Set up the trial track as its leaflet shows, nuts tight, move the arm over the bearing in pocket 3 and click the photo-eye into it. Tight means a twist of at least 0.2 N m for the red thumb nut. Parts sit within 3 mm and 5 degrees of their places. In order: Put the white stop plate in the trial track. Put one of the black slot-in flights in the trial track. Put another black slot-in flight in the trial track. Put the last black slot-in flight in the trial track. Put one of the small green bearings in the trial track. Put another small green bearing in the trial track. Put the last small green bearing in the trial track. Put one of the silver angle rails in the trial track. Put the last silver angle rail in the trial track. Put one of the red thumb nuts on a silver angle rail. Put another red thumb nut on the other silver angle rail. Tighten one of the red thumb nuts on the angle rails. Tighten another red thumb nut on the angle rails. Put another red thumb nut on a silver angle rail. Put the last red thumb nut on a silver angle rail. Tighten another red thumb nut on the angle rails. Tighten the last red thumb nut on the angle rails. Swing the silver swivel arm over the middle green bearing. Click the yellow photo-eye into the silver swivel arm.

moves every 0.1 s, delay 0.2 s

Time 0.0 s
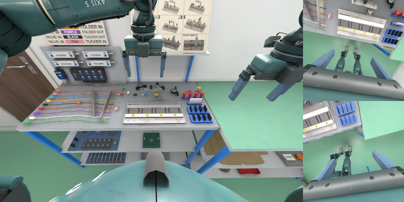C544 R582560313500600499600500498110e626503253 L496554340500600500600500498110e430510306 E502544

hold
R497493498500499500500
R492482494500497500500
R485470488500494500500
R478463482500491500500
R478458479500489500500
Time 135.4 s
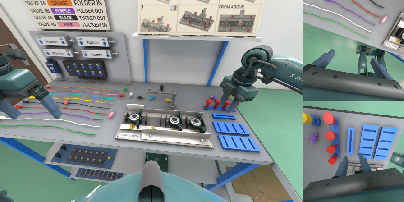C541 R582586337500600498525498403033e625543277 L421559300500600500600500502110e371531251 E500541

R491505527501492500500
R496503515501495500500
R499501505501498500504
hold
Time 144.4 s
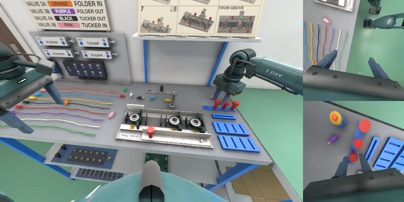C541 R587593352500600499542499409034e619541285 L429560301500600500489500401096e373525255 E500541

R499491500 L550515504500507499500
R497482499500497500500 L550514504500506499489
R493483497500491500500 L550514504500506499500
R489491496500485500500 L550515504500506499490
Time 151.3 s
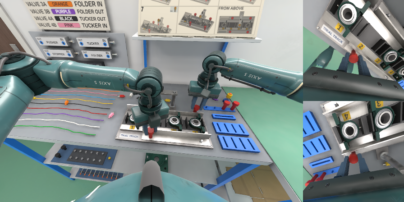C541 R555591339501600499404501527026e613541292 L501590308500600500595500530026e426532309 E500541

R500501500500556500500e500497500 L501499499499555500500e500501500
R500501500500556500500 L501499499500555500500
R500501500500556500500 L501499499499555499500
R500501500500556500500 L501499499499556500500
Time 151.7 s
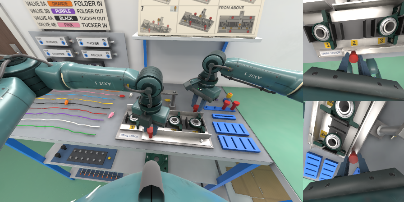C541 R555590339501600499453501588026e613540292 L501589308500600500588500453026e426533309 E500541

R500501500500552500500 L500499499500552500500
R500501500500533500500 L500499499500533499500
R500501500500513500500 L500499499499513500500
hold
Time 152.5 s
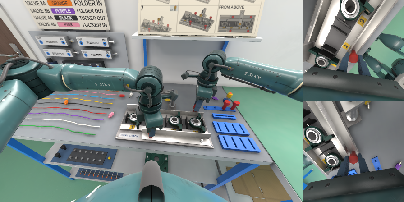C541 R555590339501600499531501595026e612540292 L501589308500600500527500404026e426535309 E500541

hold
R500500500500496500500 L500500500499496500500
R500499500500477500500 L500500500499477500500
R500499500500457500500 L500500500500457500500
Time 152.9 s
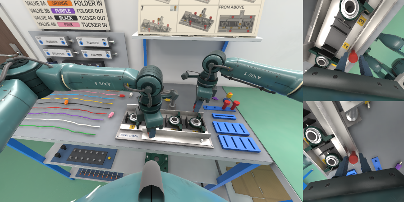C541 R555591339501600499531501595033e612540292 L501589308500600500527500404034e426535309 E500541

R500500500500446500500e500498500 L500500500500446500500e499492499
R500500500500444500500 L500500500500445500500
R500500500500445501500 L500500500500445500500
R500500500500444500500 L500500500500444500500
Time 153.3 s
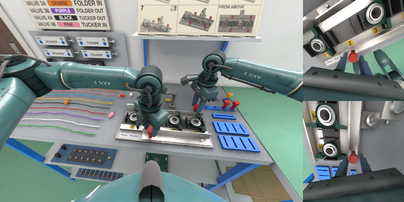C541 R555590339501600499471501596033e612540292 L501589308500600500577500437034e426533309 E500541

R500500500500444500500 L500500500500444500500
R499500500500443500500 L500500500499444500500
R500500500500443500500e500499500 L500500500499444500500
R500500500500444500500 L500500500500444500500
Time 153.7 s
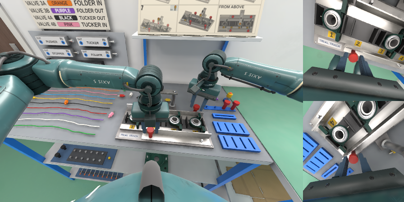C541 R554590339501600499411501545033e612540292 L501589308500600500599500511034e426531309 E500541

R500500500500444500500 L500500500500444501500e500491499
R500500500500444500500 L500500500500444500500
R501500501500444501500 L500500501500444500500
R500500500500445501500e501499499 L499500500500445500500
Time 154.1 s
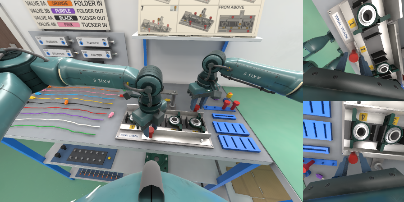C541 R554591339501600499406501466033e612540292 L501589308500600500560500580034e426529308 E500541

R500500500500444500500 L500500500500444500500
R500499500500444500500 L500500500500444500500
R500500500500444500500 L500500500500444500500
R500500500500443500500 L500500500500444500500e501490498
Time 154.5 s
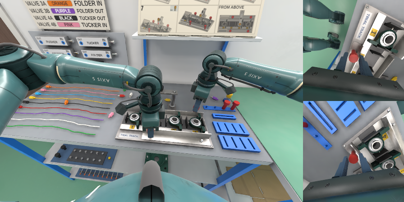C541 R554590339501600499458500409033e612541292 L501589308500600500485500599034e426527308 E500541

R500500500500444500500 L500500500499445500500
R500500500500444500500e500497500 L500500500499444500500
R500500500500444500500 L500500500500443500500
R500500500500444500500 L500500500500444501500
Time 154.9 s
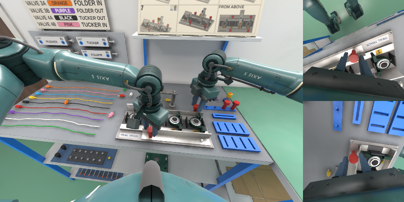C541 R554590339501600499537499407033e612541292 L501589308500600500418501558034e427524307 E500541

R500500500500444500500 L500500500500445501500
R500500500500444500500 L500500500500445500500
R500500500500444500500 L500500500500444500500
R500500500500445500500 L500500500500445500500e502489497
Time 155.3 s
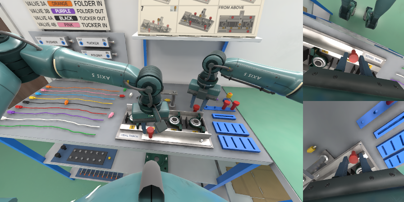C541 R554591339501600499593499463033e612541292 L501589308500600500402500480034e427521307 E500541

R500500500500444500500 L500500500500444500500
R500500500500447500500 L500499500500448500500
R500500500500466500500e501498500 L500499500499466500500
L500500500
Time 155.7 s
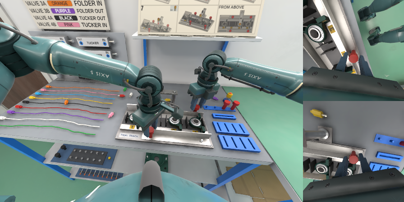C541 R554590339501600499591500542033e612541292 L501589308500600500446500416034e428517306 E500541

R500500500500498500500 L500501500500498500500
hold
L500500500
R500500500500500500467 L500500500500500500466
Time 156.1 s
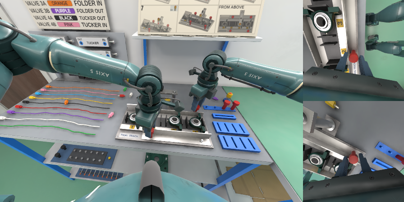C541 R554590339500600499581500559033e613541292 L501589308500600500464500407034e428516305 E500541

hold
hold
hold
R500500500500504500500 L500500500500504500500
